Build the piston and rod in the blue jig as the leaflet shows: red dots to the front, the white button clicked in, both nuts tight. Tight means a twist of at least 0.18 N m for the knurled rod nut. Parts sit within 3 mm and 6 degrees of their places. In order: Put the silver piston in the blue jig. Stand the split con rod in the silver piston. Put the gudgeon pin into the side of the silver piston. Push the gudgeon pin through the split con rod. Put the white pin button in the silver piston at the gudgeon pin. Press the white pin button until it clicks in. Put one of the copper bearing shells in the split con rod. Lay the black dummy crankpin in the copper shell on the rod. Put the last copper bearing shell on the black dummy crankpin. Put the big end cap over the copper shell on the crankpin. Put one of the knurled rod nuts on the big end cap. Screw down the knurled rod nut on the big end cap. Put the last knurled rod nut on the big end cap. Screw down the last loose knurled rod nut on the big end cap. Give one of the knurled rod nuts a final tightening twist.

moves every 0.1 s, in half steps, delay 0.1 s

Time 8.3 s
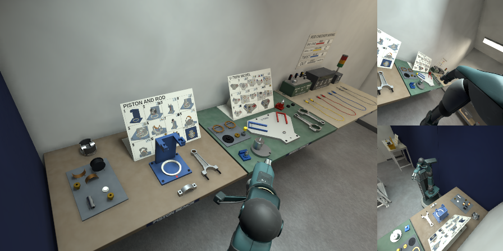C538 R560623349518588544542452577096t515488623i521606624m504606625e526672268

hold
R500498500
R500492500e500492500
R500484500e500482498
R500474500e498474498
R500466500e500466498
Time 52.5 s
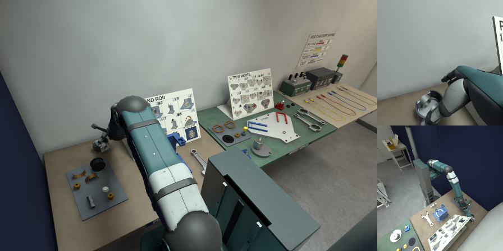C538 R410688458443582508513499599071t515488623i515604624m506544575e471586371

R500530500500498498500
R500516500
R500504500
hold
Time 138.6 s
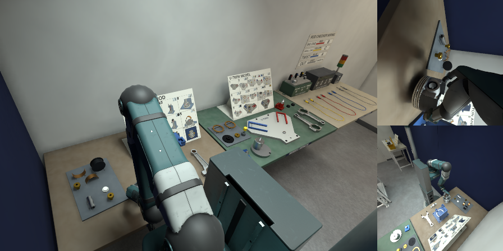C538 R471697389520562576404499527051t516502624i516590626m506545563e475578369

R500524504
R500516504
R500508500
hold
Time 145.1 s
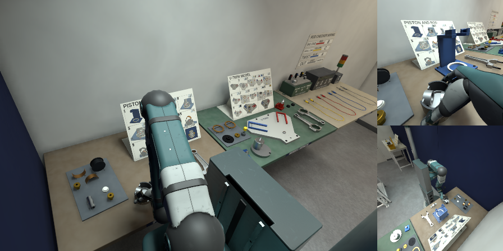C538 R472699390435570530542500591069t515489623i515601625m506544577e487581376

R495452508497494490500
R491462513493488481500
R489472515492482475500m500499499
R489480511492480473500
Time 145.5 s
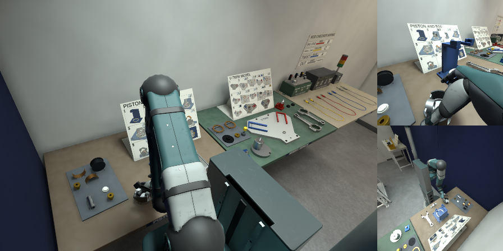C538 R471691392442578522534499594070t515488623i515601625m506544575e488566370

R491484507492480473500
R494486504492478473500
R498486500494478473500
R500486496494478475500
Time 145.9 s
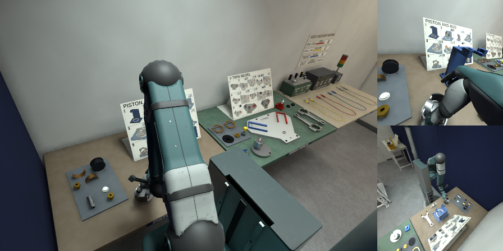C538 R470688392455589510519499598069t515488623i515601625m506543574e490555363

R503488492496478478500
R503494490496480480500
R502516494
R500534498498496496500
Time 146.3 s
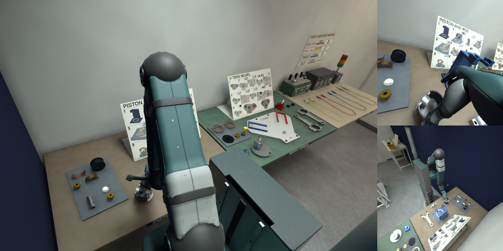C538 R471688390467594502506500600069t515488623i515601625m506543574e490552360

R500528500
hold
R500500500
hold
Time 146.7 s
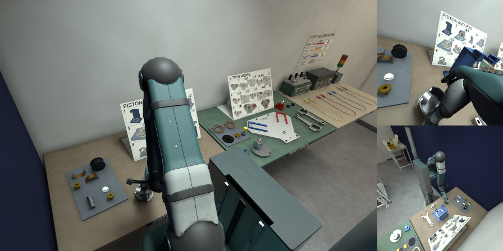C538 R471692390468595502505500600069t515488623i515601625m506543574e489555363

hold
R500500500
hold
hold
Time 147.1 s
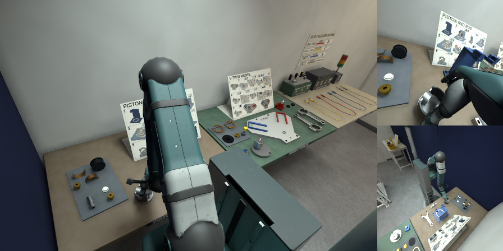C538 R471692390468595502505500600069t515488623i515601625m506543574e489555363

hold
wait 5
R500514500
R502528500502502502500
R502532500
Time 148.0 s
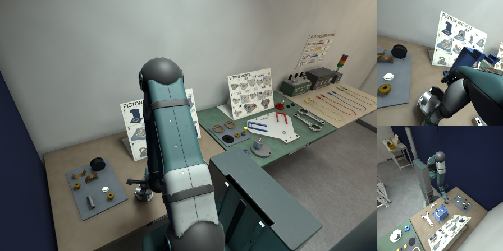C538 R471694390467595502505500600069t515488623i515601625m506543574e489558365

R500528500500500500500
R500522498
R500518500
R500510500
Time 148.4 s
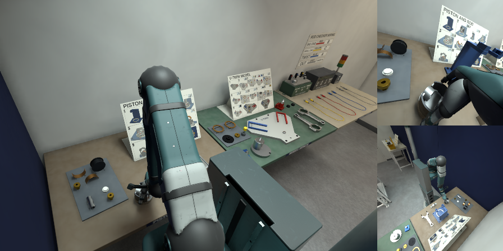C538 R471699390467594502506500600069t515488623i515601625m506543574e488564368

hold
hold
hold
hold
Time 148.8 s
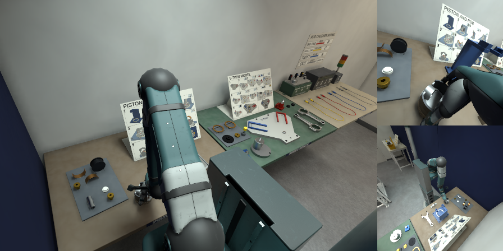C538 R471700390467594502506500600069t515488623i515601625m506543574e487564368

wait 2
R500500500t500504501i500499500
Rt500509501i500496500
Rt500509501
Rt500506501i500505499
Rt500505500
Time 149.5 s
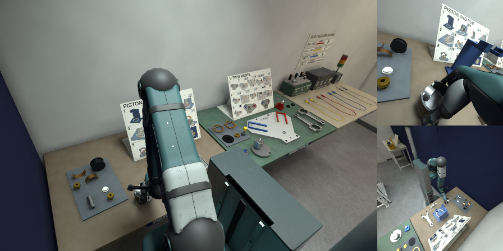C538 R471700390467594502506500600057t515497624i515595627m506543574e488564368

Rt500505500
Rt501500500i500502499
Rt500509501i500490502m501500498
Rt501520501i501480503m501500497
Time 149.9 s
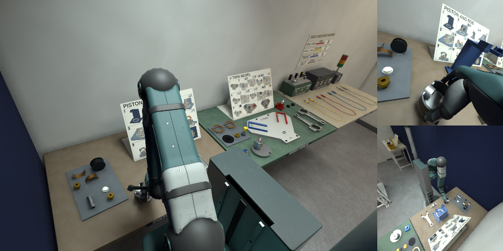C538 R471700390467594502506500600056t515500625i515598626m506543574e487564368

Rt501528499i501475502m500500497
Rt501529499i501479501m500500497
Rt501530499m500500497
Rt501528499m500500497
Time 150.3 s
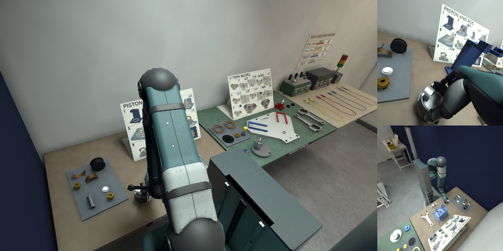C538 R471700390467594502506499600053t515500625i516591628m506543570e488564368

Rm500500497
hold
Rm500500497
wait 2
Rt502529499i500482500m500501498
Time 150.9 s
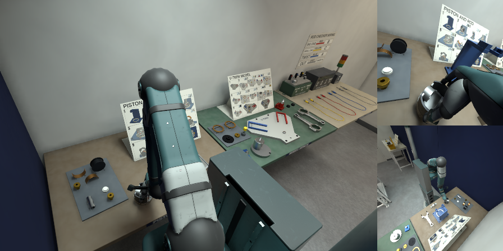C538 R472700390467594503506499600053t515500625i516591628m506544564e488564368

hold
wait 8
R500502498499508508500
R502502498501518516500
R504504496502522520500
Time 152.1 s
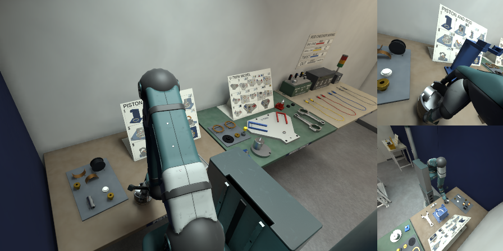C538 R471700390462592505512499599053t515500625i516591628m506544563e488565369

R504504496502522522500
R504506496502522524500t503531499i499483501m500501499
R502506496504522524500
R502506494506520525500
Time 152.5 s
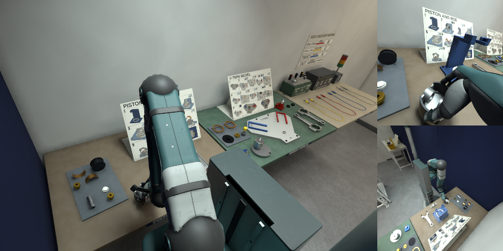C538 R472700390449585515527499596053t515500625i516590628m506545562e487571372

R502508494506520525500t504529499
R502508494506518525500
R502508494506514523500
R500506494503510514500t504531499
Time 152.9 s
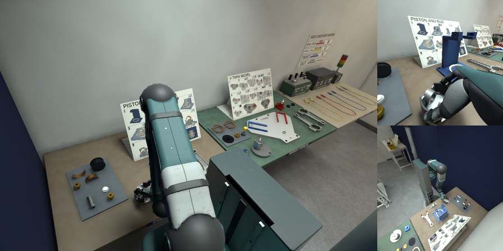C538 R472700390438574527538498592053t515500625i517590628m506545562e487580375

R500506496
hold
Rt504528499i498483500
Rt503521500i499487501
Rt500507501i499496501
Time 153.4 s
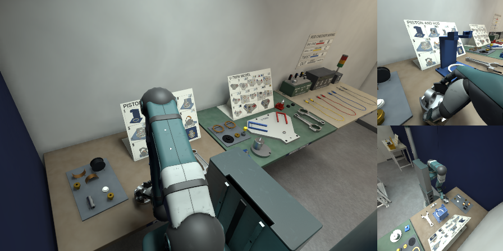C538 R472700390437572528539498592053t516501625i517591628m506545562e487581376

Rt500499500i500501500
Rt500497500i500503499
Rt500496500i499503499
Rt499490498i498508498m500499505
Ri497512496
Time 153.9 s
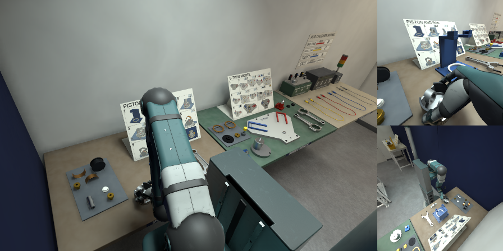C538 R473700390437572528540499592059t516495625i518593627m506545562e487581376

Ri497514495m500499510
Ri499508498
Rt500499500m500500507
Rm500501508
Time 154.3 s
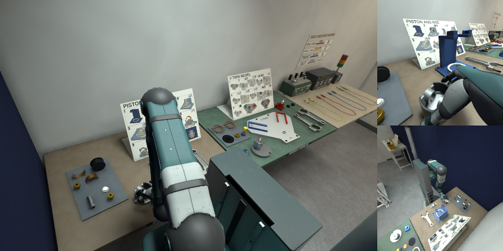C538 R473700390437572528540499592071t515488623i515605624m506543572e487581376

Rm500501508
hold
Rm500502505
Rm500501504
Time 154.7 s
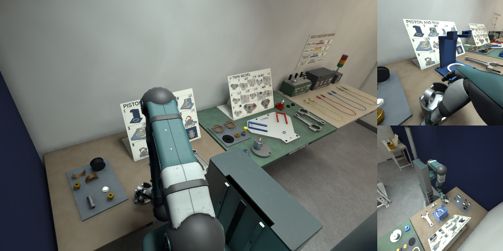C538 R473700390437573528540499592072t515488623i515606623m506543578e487581376

hold
Rm499501502
hold
Rm500501501
Rm500501500
Rm500501500
Rm500501499
Rm500501498
R494504500
Rm501500498
hold
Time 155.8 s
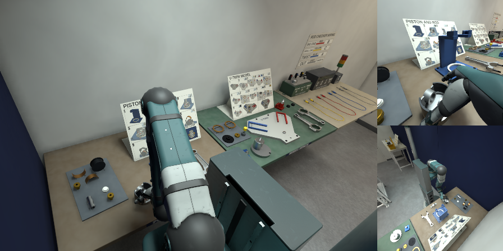C538 R473700390437573528540499592073t515488623i515606623m506545574e487581376

hold
Rm500499499
hold
hold
Rm500499500
hold
hold
hold
hold
hold
Rm501499501
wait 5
Rm499500500
hold
hold
hold
Rm500501500
hold
hold
Rm501500501
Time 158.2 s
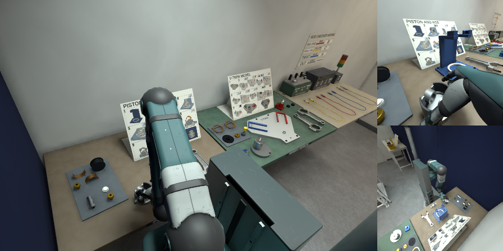C538 R473700390437573528540499592072t515488623i515606623m506544574e487581376

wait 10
Rm500500501
hold
hold
R496476500m499500500
R490452499500498500500
R456454498498486498500
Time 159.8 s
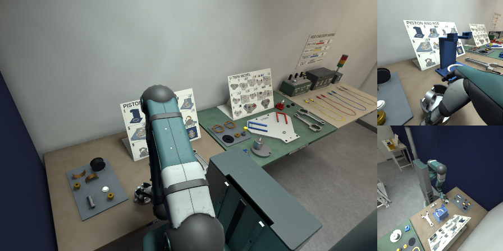C538 R472695390437573527539499592072t515488623i515606623m506543575e487575374

R420470496498474494500
R400478492499468492500m501500500
R399482486501468492500
R409486485500472494500
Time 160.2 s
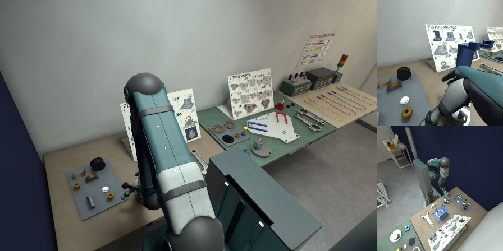C538 R454690388437576514520498598072t515488623i515606623m506543574e477565364

R423490486500476496500
R453494490500486498500
hold
hold
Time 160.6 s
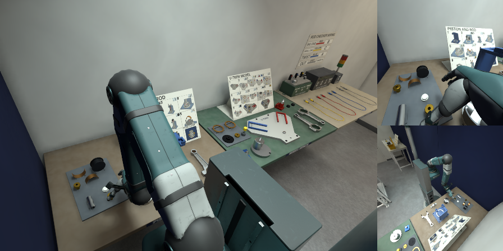C538 R443689386437578508509498600072t515488623i515606623m506543574e472563359

hold
hold
hold
R500500500
B497500500
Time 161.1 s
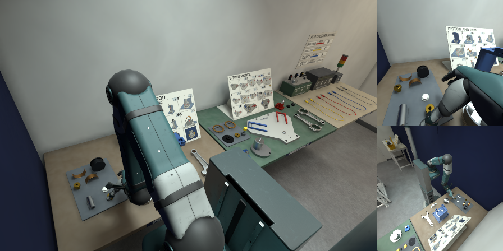C538 R443689386437577507509498600072t515488623i515606623m506543574e472563359

B486500500
B470500500
B456500499
B448500499
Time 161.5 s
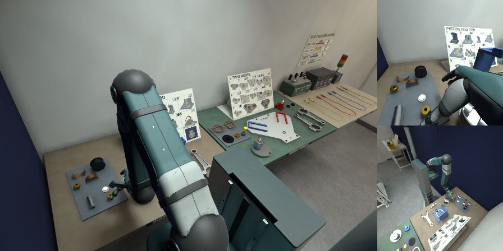C538 R450689390437578508509498600072t515488623i515606623m506543574e481563365

B446500499
B449500500
B459500500
B474500500
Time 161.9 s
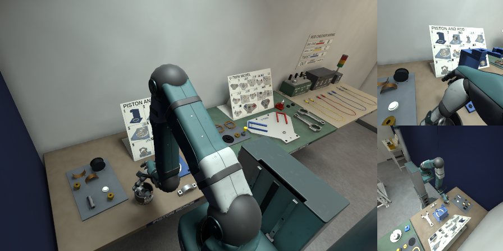C538 R469689402437577508509498600072t515488623i515606623m506543574e499563376

hold
hold
hold
hold
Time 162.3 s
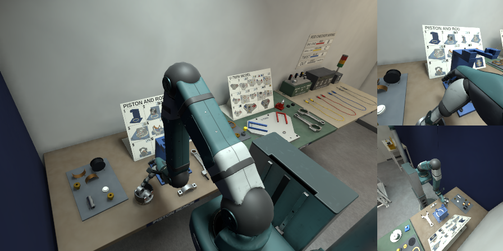C538 R472689404437578508509498600072t515488623i515606623m506543574e501563378

hold
hold
hold
hold
